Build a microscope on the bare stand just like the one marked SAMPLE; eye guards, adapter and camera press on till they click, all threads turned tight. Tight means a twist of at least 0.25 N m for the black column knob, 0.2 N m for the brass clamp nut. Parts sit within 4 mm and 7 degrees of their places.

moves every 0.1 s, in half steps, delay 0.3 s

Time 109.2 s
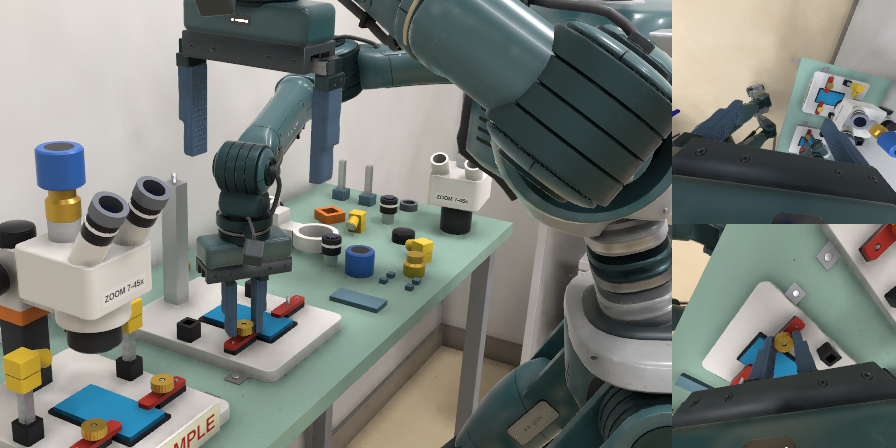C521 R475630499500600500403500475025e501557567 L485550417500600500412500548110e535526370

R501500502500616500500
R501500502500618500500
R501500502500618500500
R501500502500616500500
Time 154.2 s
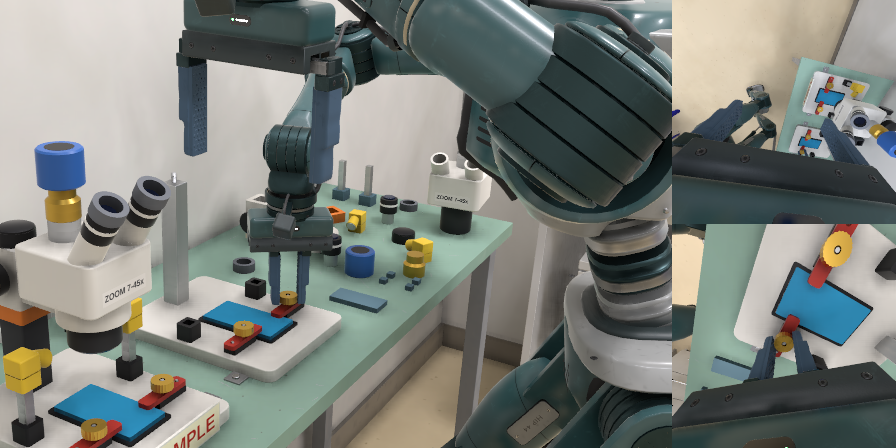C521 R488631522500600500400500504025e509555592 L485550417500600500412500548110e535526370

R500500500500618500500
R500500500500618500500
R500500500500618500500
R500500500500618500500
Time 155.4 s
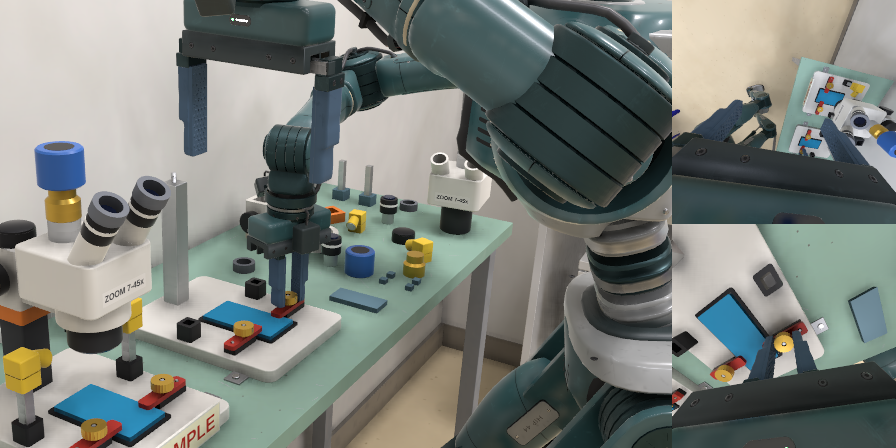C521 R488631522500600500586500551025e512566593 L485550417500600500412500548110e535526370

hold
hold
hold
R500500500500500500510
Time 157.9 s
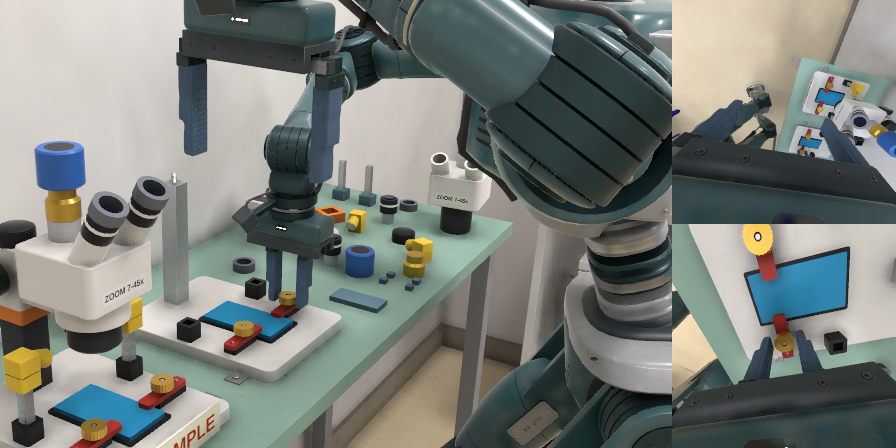C521 R488631522499600500404499527033e509555592 L485550417500600500412500548110e535526370

R500500500500384500500
R500500500502384499500e494482492
R500500500502384499500
R500500500500384500500
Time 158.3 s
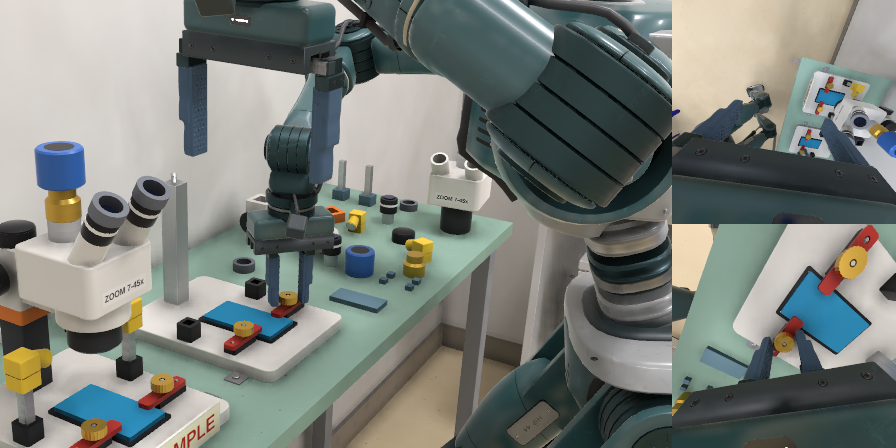C521 R488631522499600500416499446033e509553592 L485550417500600500412500548110e535526370

R500500500499384498500
R500498500500384500500
R500500500500386500500
R500500500500384500500e498486497
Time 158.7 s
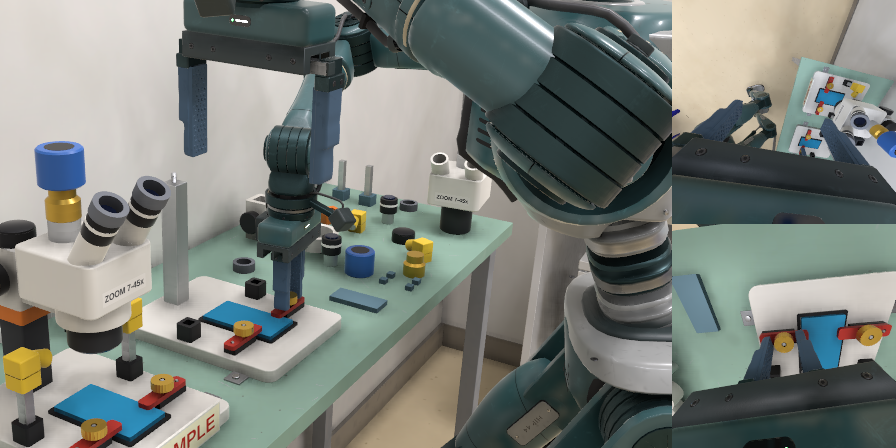C521 R488631522500600500485500401033e508550591 L485550417500600500412500548110e535526370

R498500501500410500500
R500500500500454500500
hold
R500500500
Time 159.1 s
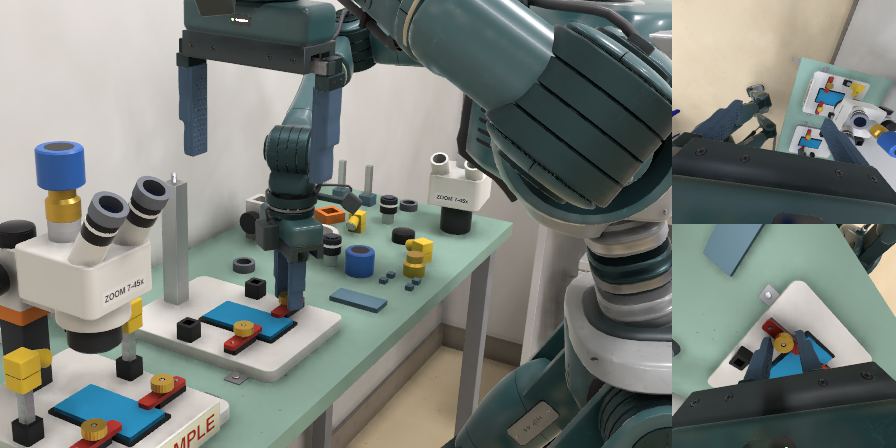C521 R488631522500600500562500422033e507547590 L485550417500600500412500548110e535526370

hold
R500500500500500500467
hold
hold
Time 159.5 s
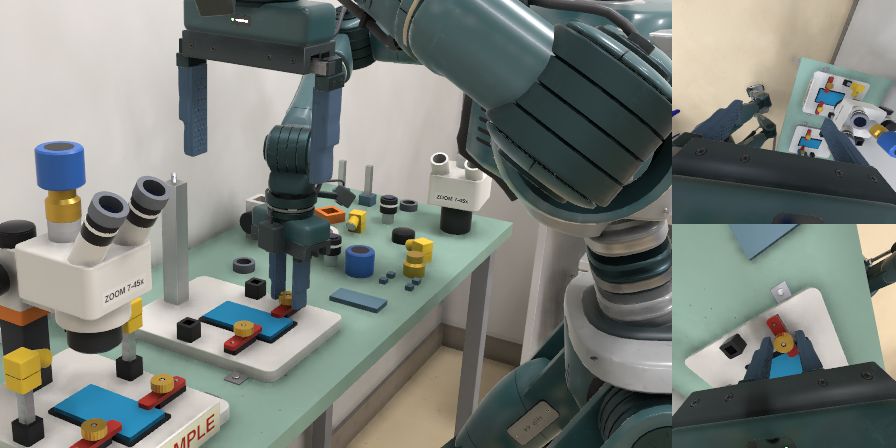C521 R488631523500600500571500429033e507547590 L485550417500600500412500548110e535526370

hold
R500500500500526500500
R500500500500574500500
R500500500500608500500
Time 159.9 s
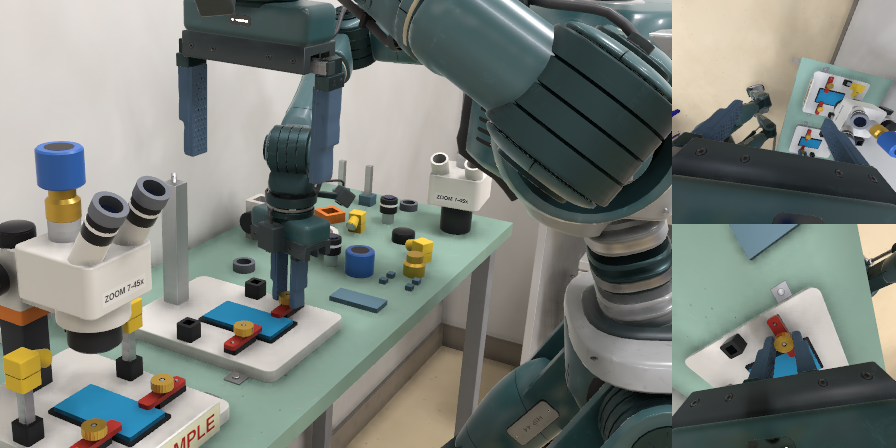C521 R488631523500600500571500430025e507547590 L485550417500600500412500548110e535526370

R500500500500618500500
R500500500500620500500e501506502
R500500500500620500500
R500500500500620500500
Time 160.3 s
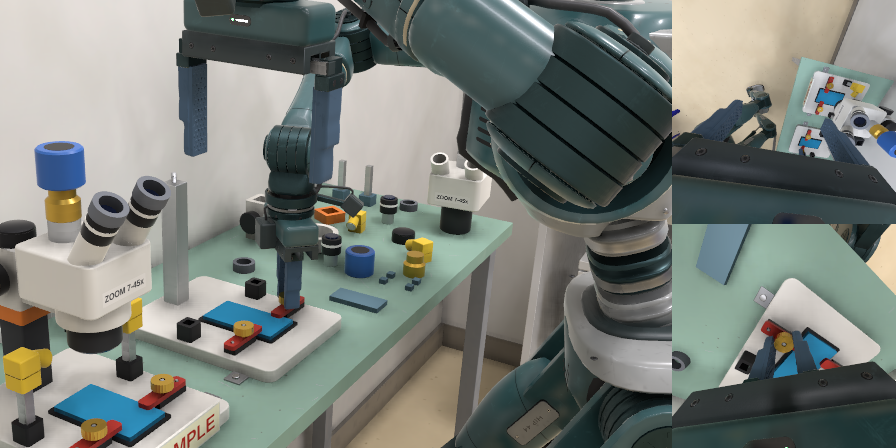C521 R488631523500600500512500401025e508550591 L485550417500600500412500548110e535526370

R500500500500620500500
R500500500500620500500
R500500500500622500500
R500500500500620500500
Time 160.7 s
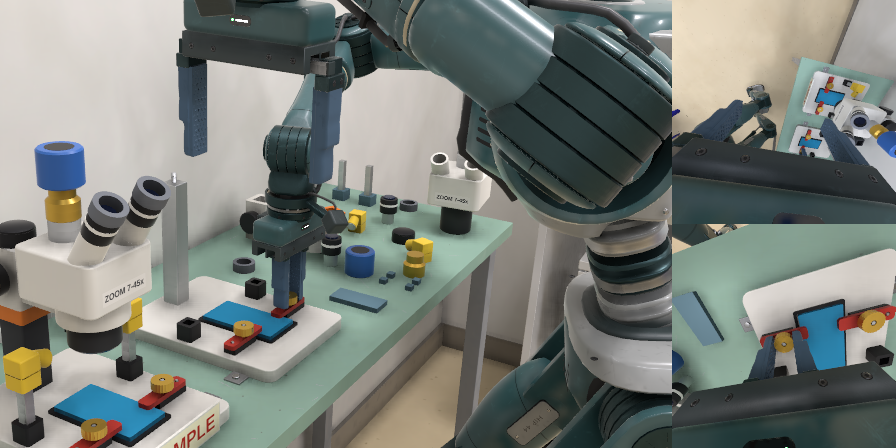C521 R488631522500600500432500427025e508552591 L485550417500600500412500548110e535526370

R501500502500620500500
R501500502500622500500e502506503
R501500502500622500500
R501500502500620500500
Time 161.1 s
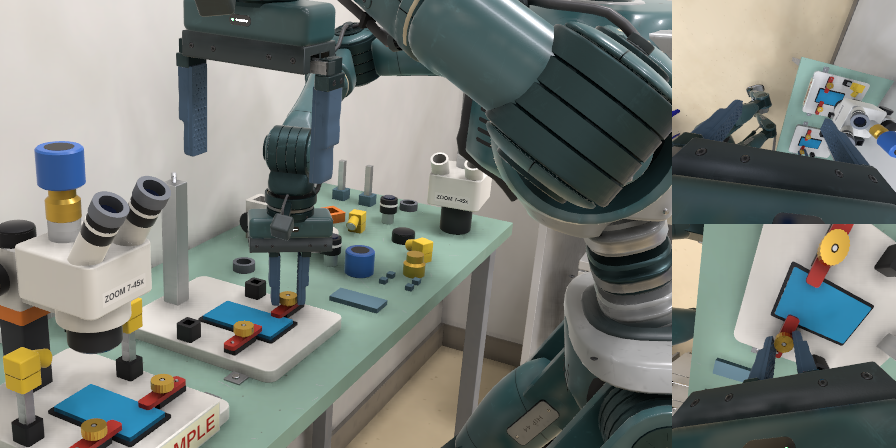C521 R488631522500600500400500506025e509555592 L485550417500600500412500548110e535526370

R501500502500620500500
R501500502500620500500
R501500502500618500500
R501500502500620500500
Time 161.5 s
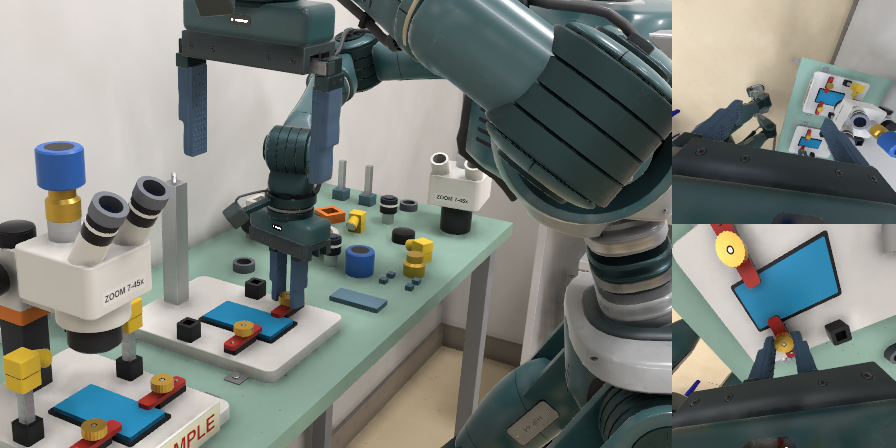C521 R488631522500600500442500582025e510558593 L485550417500600500412500548110e535526370

R501500502500620500500
R501500502500620500500
R500500500500622500500e504512502
R500500500500620500500
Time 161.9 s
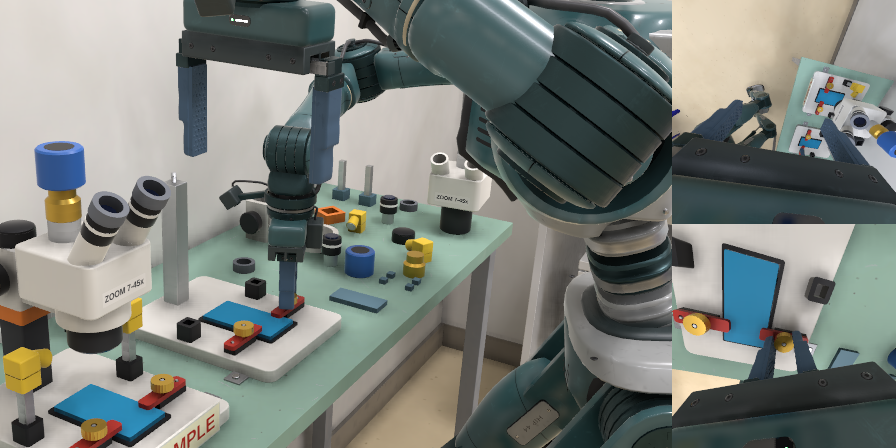C521 R488631523500600500525500597025e511562593 L485550417500600500412500548110e535526370

R500500500500620500500
R500500500500594500500
R500500500500548500500
R500500500500514500500
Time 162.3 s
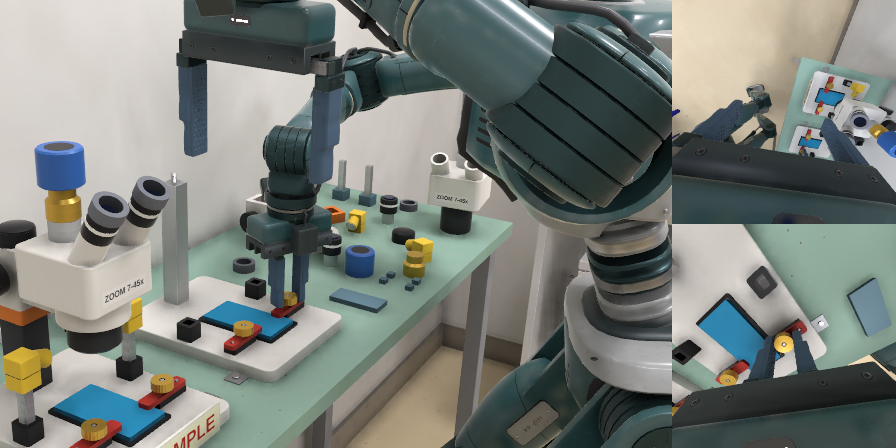C521 R488631523500600500590500543025e513566593 L485550417500600500412500548110e535526370

hold
hold
R500500500500500500510
R500500500500500500508
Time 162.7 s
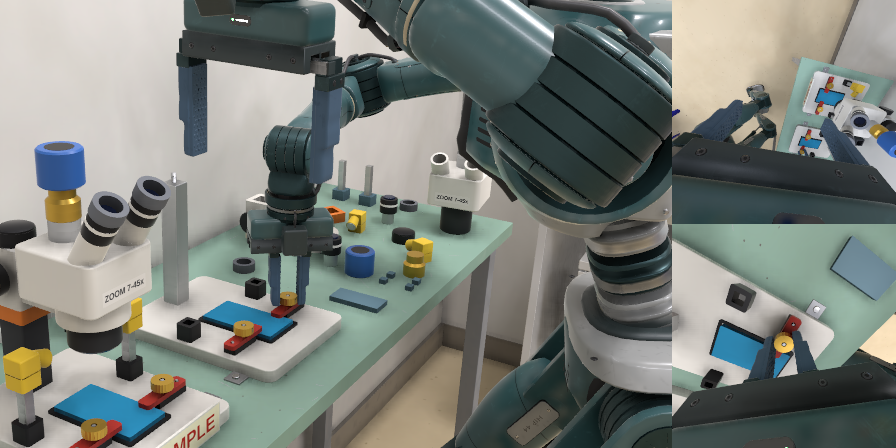C521 R488631523500600500597500522025e513567593 L485550417500600500412500548110e535526370

hold
hold
R500500500500476500500
R500500500500436500500
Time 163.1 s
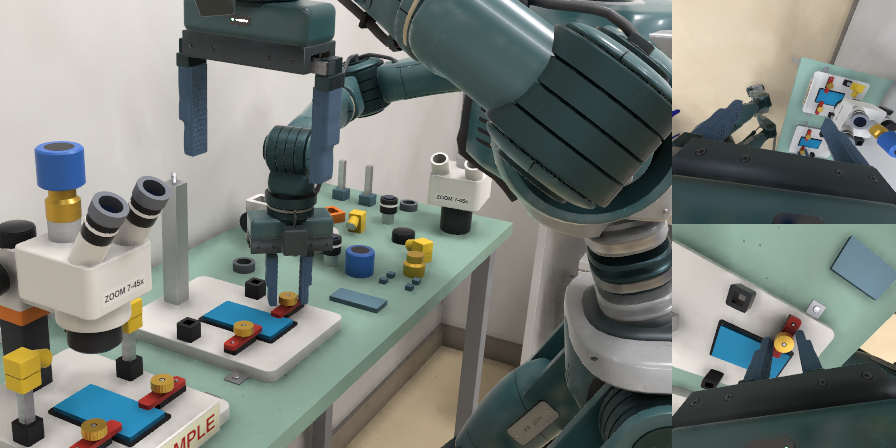C521 R488631523500600500597500522033e513567593 L485550417500600500412500548110e535526370

R500500500500406500500
R500498500500394500500
R500498500500416500467
R500500500500456500500
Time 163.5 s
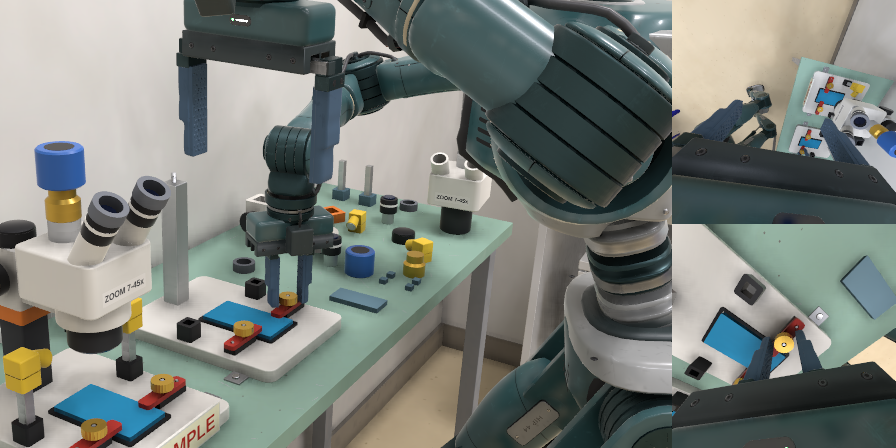C521 R488631523500600500581500558033e512566593 L485550417500600500412500548110e535526370

hold
hold
R500500500500516500500
R500500500500544500500e500500500
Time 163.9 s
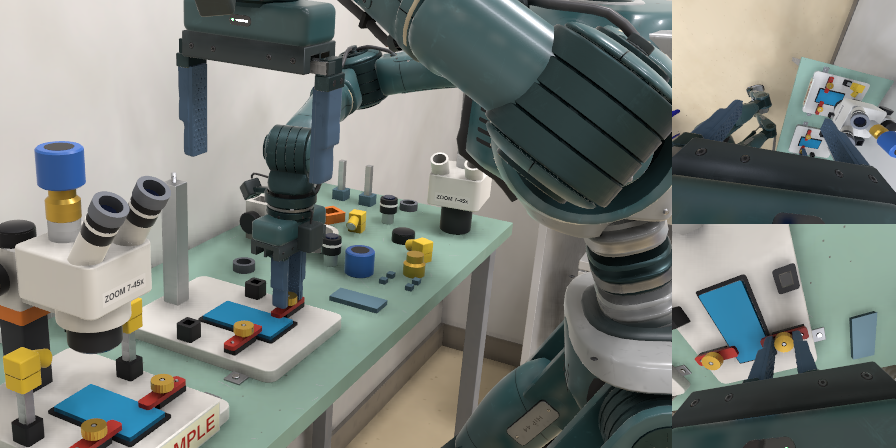C521 R488631523500600500553500585025e512564593 L485550417500600500412500548110e535526370

R500500500500550500500
R500500500500530500500
hold
R500500500500504500500
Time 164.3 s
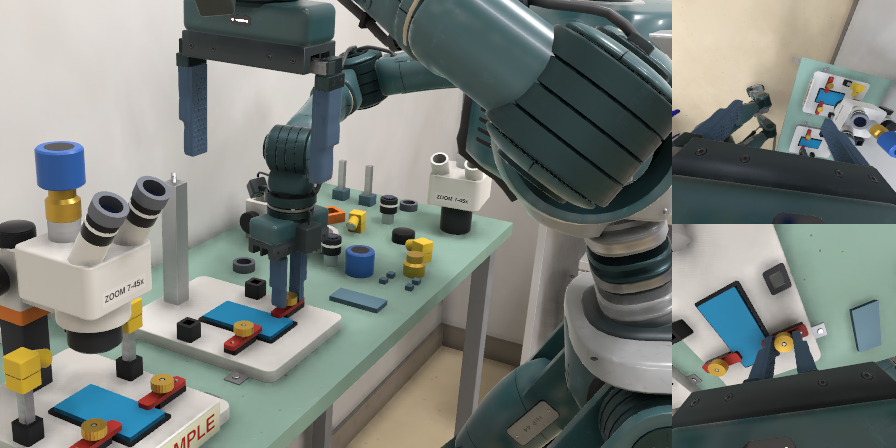C521 R488631523500600500571500571025e512564593 L485550417500600500412500548110e535526370

hold
hold
R500500500500502500511
hold
hold
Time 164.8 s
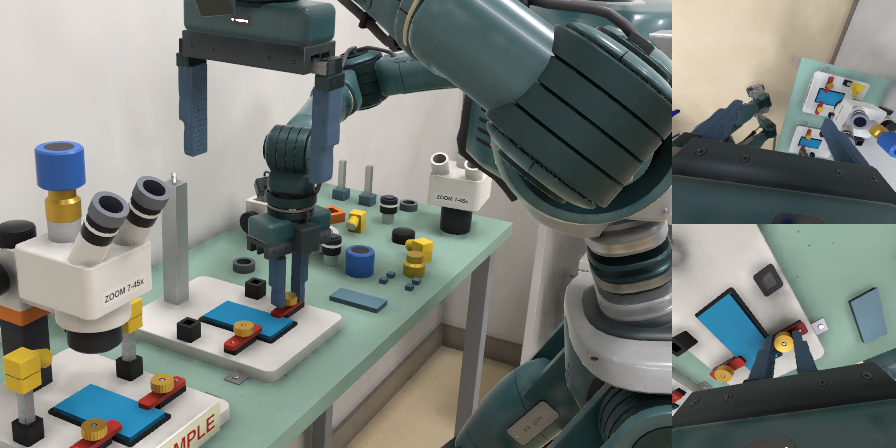C521 R488631523500600500573500568025e512564593 L485550417500600500412500548110e535526370

hold
hold
hold
R501474504500502500500
R504452515500504500500
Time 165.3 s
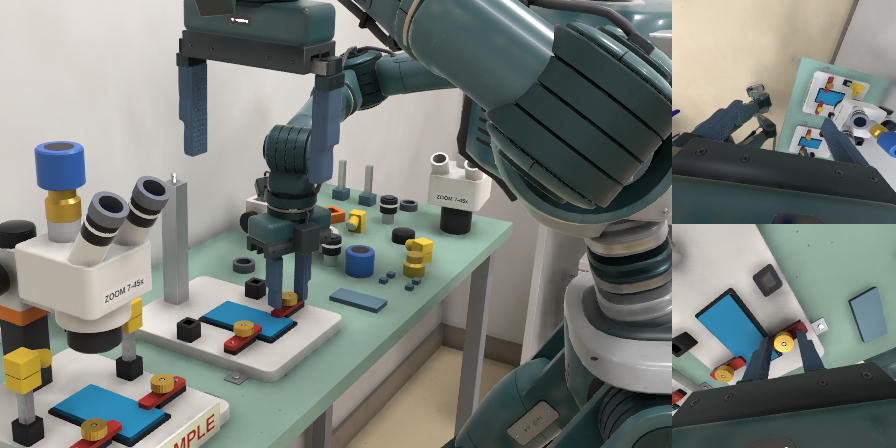C521 R488631523500600500574500567036e512564593 L485550417500600500412500548110e535526370

R513456548500512500500
R523476587500522500500
R526486607500528500500
R529490610500530500497
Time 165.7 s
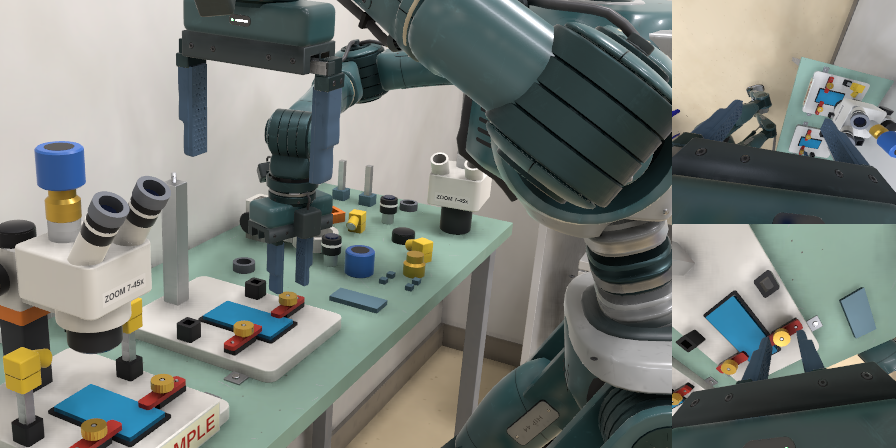C521 R489624527499600500577500564036e514561598 L485550417500600500412500548110e535526370

R529492610502528499500
R529492610502528499500
R528490608500530500500e596476559
R528490608500530500500e595470549
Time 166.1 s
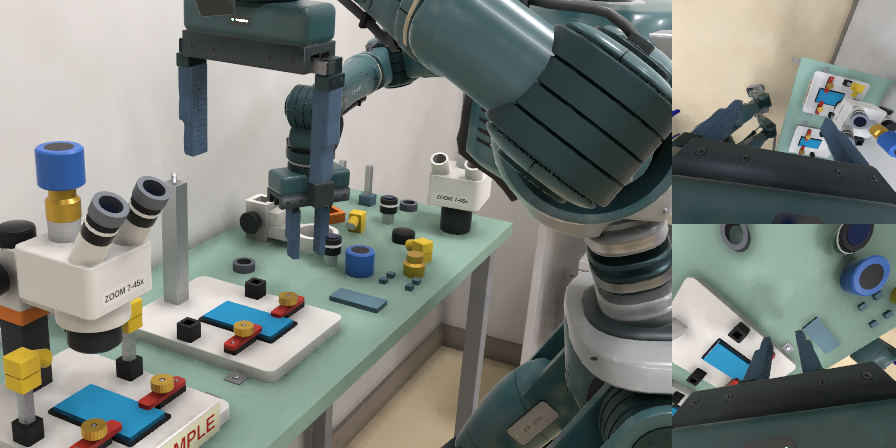C521 R495621550499600500588501547033e531558616 L485550417500600500412500548110e535526370

R528490608502528499500
R528492608500528497497
R528492608500528500497
R527490611500528500500
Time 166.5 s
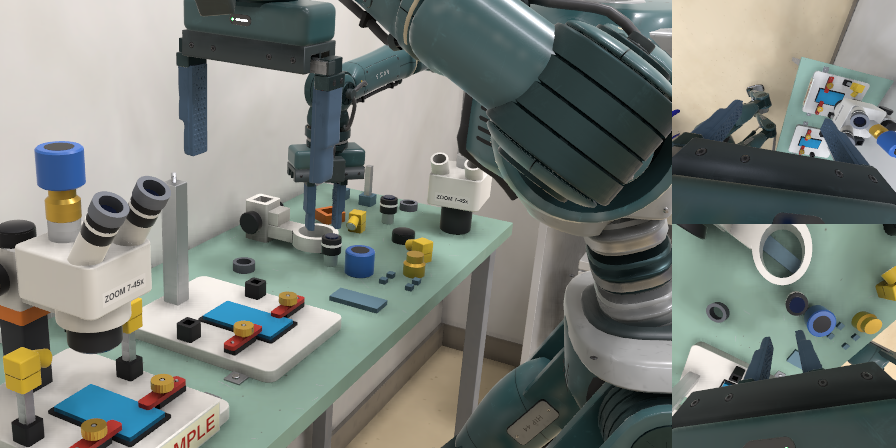C521 R501619574499600500596500527033e552552628 L485550417500600500412500548110e535526370

R526490610500528500500
R526490610502530499500
R526490610502530499500
R528492608500528500500
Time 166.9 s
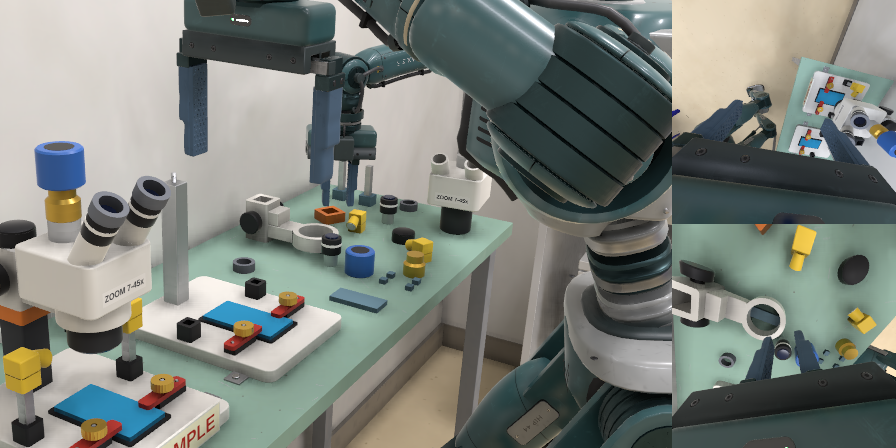C521 R506617597500600500600500506030e572548632 L485550417500600500412500548110e535526370

R527492611500528500500
R527490611500528500497
R526490610502530499500
R526490610503530500500
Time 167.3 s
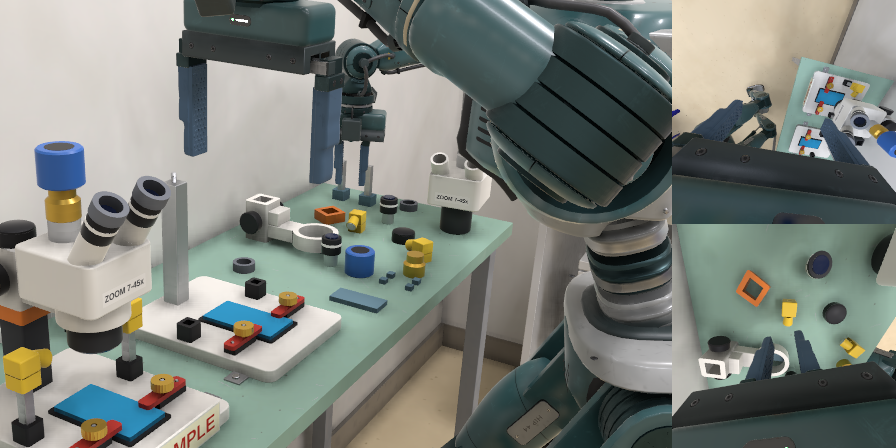C521 R512615621500600500599500485030e585545632 L485550417500600500412500548110e535526370

R527490611501528502500
R528494606500526500500
R521504581500522500500
R511514552502514499500
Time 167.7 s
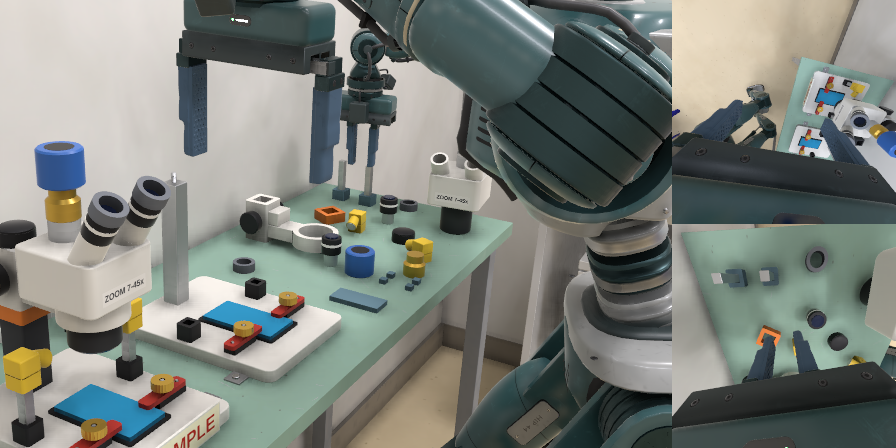C521 R517613645500600501593500464027e590544631 L485550417500600500412500548110e535526370

R505512529502508499500
R503506513
R501502504
hold
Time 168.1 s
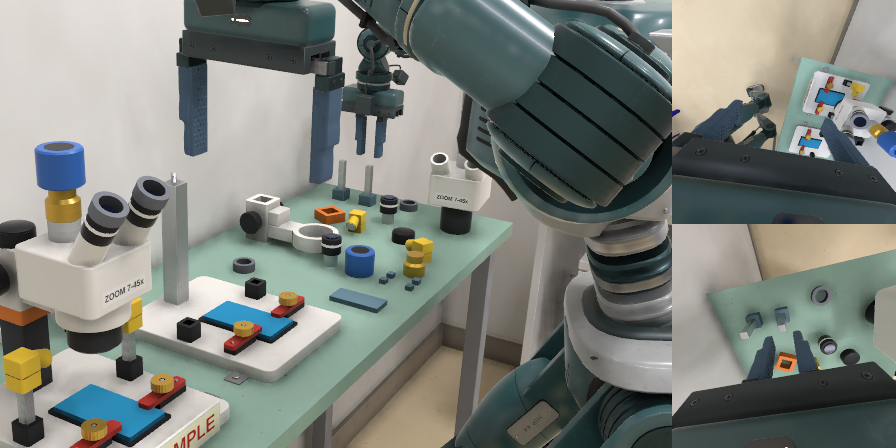C521 R521615658501600500588499453027e589544631 L485550417500600500412500548110e535526370

hold
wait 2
R500520500500504500500
R502542499500506500500
R502552499500504500500
